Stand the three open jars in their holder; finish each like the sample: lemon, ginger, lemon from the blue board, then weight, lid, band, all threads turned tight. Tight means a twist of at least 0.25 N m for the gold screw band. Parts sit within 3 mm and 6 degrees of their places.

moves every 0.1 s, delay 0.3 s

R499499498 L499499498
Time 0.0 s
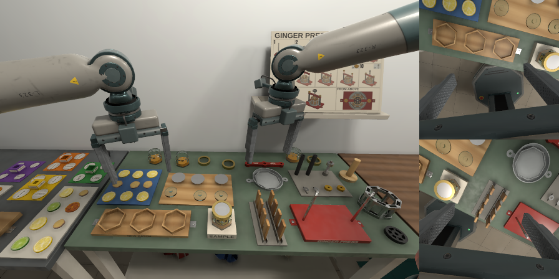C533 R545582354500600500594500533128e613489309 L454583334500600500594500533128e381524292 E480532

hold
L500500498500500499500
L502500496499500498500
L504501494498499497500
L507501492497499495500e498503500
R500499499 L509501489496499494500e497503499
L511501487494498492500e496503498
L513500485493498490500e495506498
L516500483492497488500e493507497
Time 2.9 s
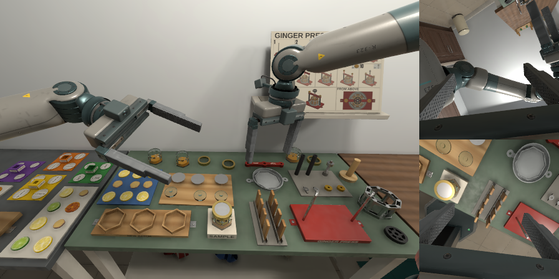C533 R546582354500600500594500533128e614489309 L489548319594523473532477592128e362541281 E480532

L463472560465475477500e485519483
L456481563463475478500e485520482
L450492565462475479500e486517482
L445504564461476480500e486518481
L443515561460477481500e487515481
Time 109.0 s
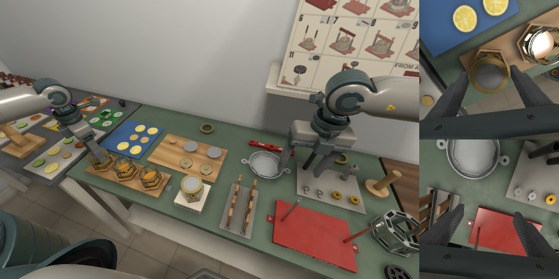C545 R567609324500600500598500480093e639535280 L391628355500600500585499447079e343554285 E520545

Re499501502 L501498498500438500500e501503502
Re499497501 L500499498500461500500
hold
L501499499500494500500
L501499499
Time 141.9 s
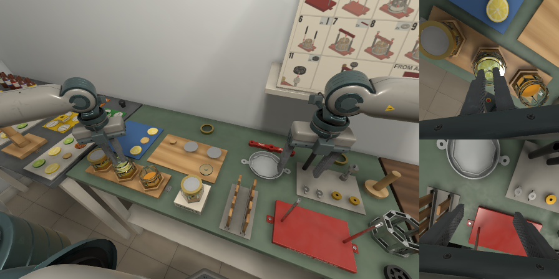C545 R567610324500600500598500480093e639535280 L418624345500600500595500532015e348553298 E520545

L500505499
L500505499
L500506498
L501506498
L501506498
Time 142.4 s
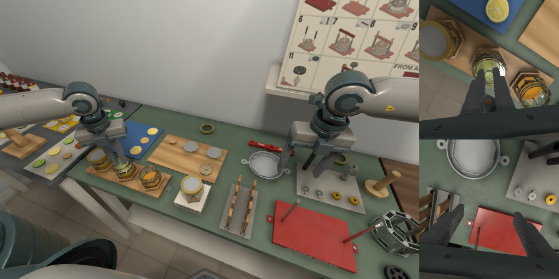C545 R567610324500600500598500480093e639534280 L418626345500600500595500532015e348553298 E520545

L501505499
L500505499
L500505499
hold
L501501499500500500512
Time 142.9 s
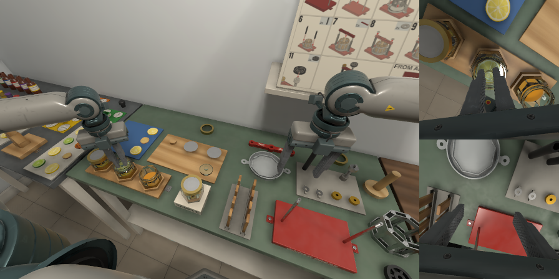C545 R567610324500600500598500480093e639534280 L418629345500600500595500532015e348553298 E520545

hold
hold
hold
hold
hold
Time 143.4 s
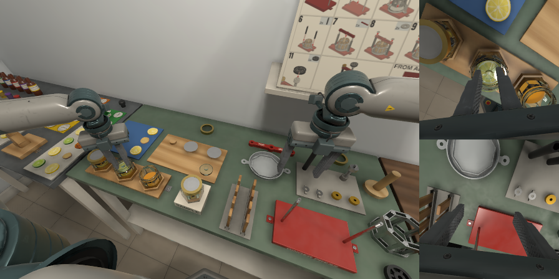C545 R567610324500600500598500480093e639534280 L418631345500600500595500532027e348554298 E520545

L501488499
L505478501
L520473510
L538476519500500500540
Re500501500 L553484528500500500540e536490561
L560493532500500500528
L563500534
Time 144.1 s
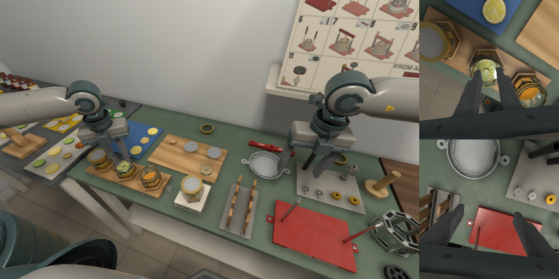C545 R567610324500600500598500480093e639535280 L422625347500600500595500532029e349553300 E520545

L563504533
L563508533500500500500
L563510533
L563513533e559501549
L561514532e560503544
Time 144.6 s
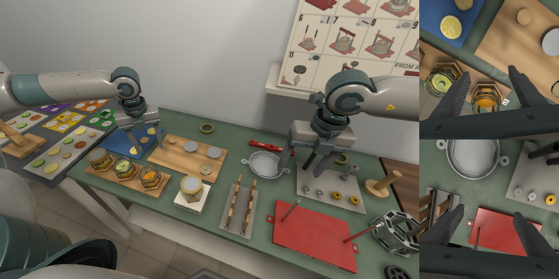C545 R567610324500600500598500480093e639534279 L445623360500600500595500532072e365549324 E520545

L556515529e556504537
L548514525e548505529
L537513519
L527511514
L516507508
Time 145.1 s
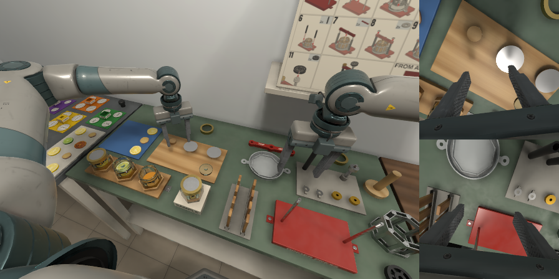C545 R567610323500600500598500480093e639534279 L470629373500600499595501532072e388550344 E520545

hold
hold
hold
hold
L500505499
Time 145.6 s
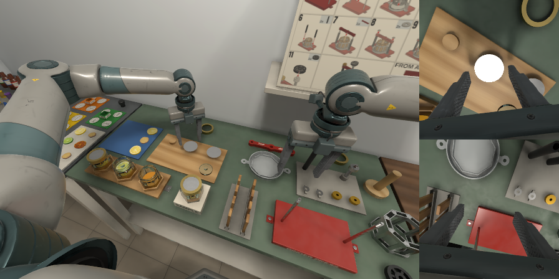C545 R567609323500600500598500480093e639534279 L479632378500600500595500532072e399551350 E520545

L500511499
L500517499
L500518499
L500516499
L500512498
L501507498
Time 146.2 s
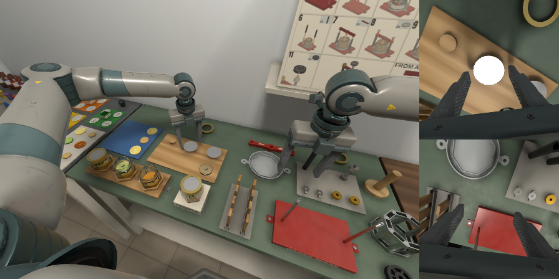C545 R567609323500600500598500480093e639534279 L479636378500600500595500532072e400553350 E520545

hold
L500501499
L500500499
L500500499501500500487
hold
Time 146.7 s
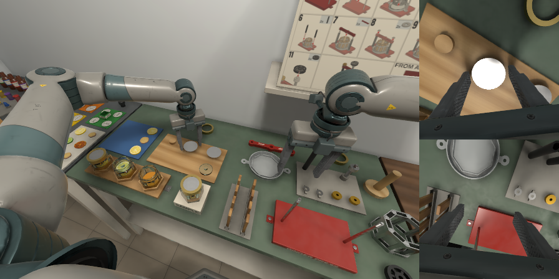C545 R567609323500600500598500480093e639534279 L479641378500600500595500532072e400555350 E520545

hold
hold
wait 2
L494491496500497500500
L487482492499493500500
L473474484500488500500
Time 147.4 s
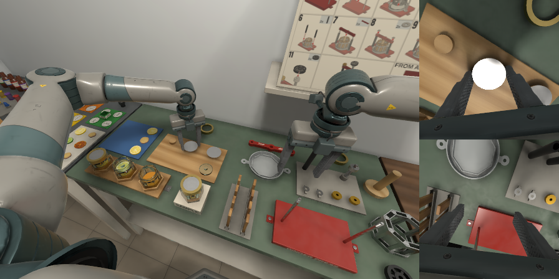C545 R567609323500600500598500480093e639534279 L479641378500600501595500532062e400556350 E520545

L459471476500484500500
L448472470500481500500e449487469
L442474466499480500500e445489463
L440477465499479500500e445490458
L439479464499479500500
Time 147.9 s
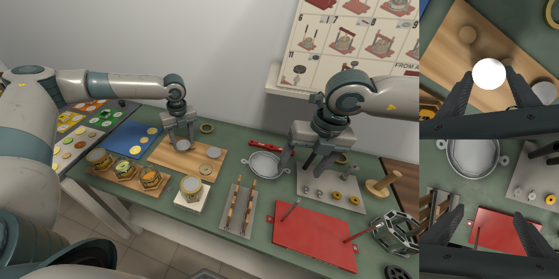C545 R567609323500600500598500480093e639534279 L469633373500600501589500545062e392553346 E520545

L439481465500479501500
L438483464499480501500
L437486464499480501500
L438490464499480500500
L444495467500479500500
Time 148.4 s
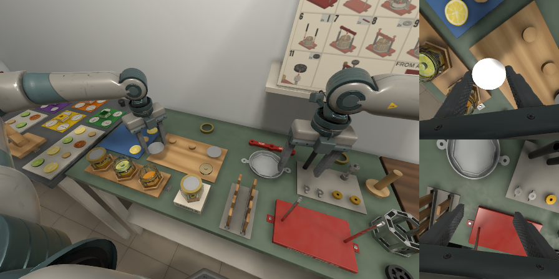C545 R567609323500600500598500480093e639533279 L445624360500600501572499569062e369549328 E520545

L452502471500480501500
L467509479500485501500
L481514488499490501500
L492512494
hold
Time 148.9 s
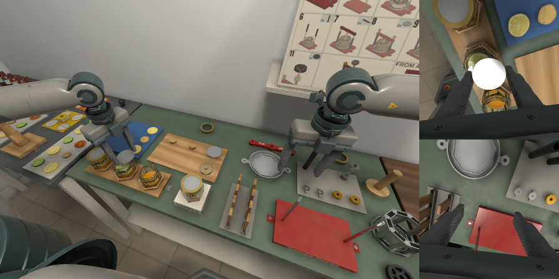C545 R567609324500600500598500480093e639534280 L422622347500600501550499587062e350552303 E520545

hold
hold
hold
hold
R508500493498506501485
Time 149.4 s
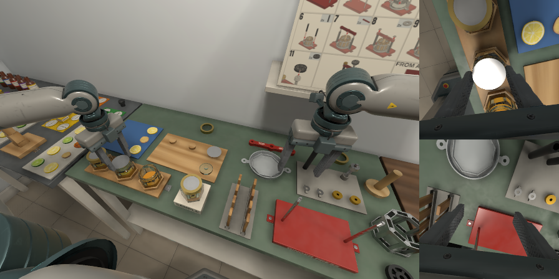C545 R567609324500600500598500480093e639534279 L418625345500600500544500590062e348553298 E520545

R515500488495513502500 L501500499
R522500483493518502500 L501500499
R525500481491521503500 L501500499501500500512
R525500481491521504500 L501499499
R525500481491522504500e518505476 L500498499
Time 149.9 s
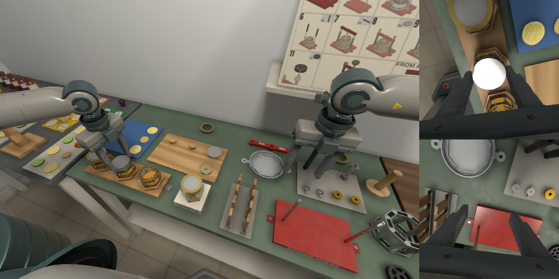C545 R570609322499600497596500473078e641534278 L418626345500600500544500590062e348553298 E520545

R524500481492522505500e518503473 L500492499
R524500481492522505500e518504472 L501486499
R524500482493522506500 L501479499
R525500482493522506500 L501476498
R525500483493522507500 L501477499
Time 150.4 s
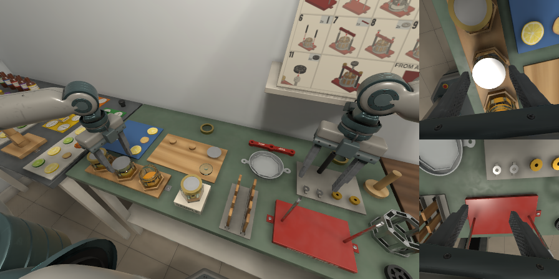C545 R579610314491599486583500445078e648537268 L418625345500600500544500590074e348553298 E520545

R525500483493521507500 L500481499
R524500485494521508500 L500488499
R524500486494521508500
R525500487494522508500
R526500489495521509500
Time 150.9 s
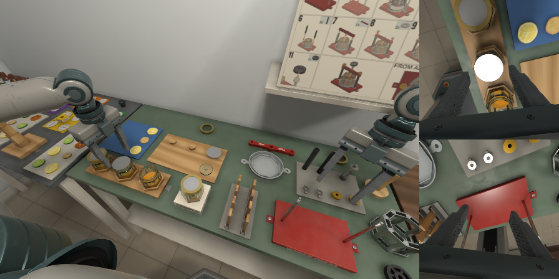C545 R589610308476595481562500422078e656540254 L418617345500600500544500590074e347552298 E520545

R526500491495521510500
R527500494496521511500
R528499497496521511500e507507468
R530499501497520512500
R531499505498519513500
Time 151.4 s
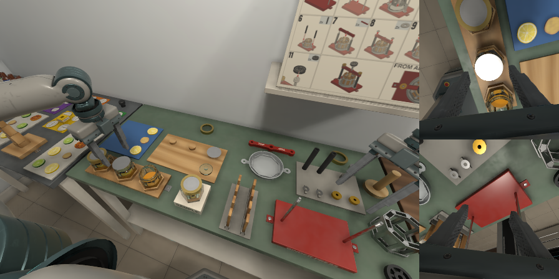C545 R599611304459590484536500407078e661545238 L418617345500600500544500590074e347552298 E520545

R532500509498519514500
R534500514499519515500
R535500519499518515500
R537501526501517516500 L500499499
R538501534501517516500
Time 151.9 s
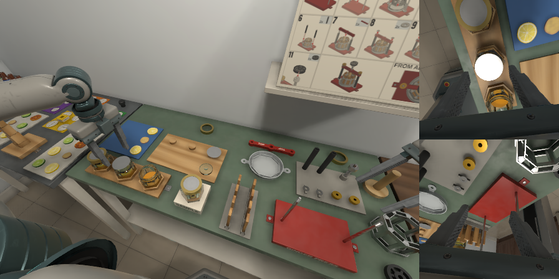C545 R612610306440580495509500400078e664549226 L418616345500600500544500590074e347552298 E520545

R539503544502516516500
R539505551503516515500e494515535
R536508558503515513500e490516545
R532511563503514509500e487518555
R525516565502513505500e483519560
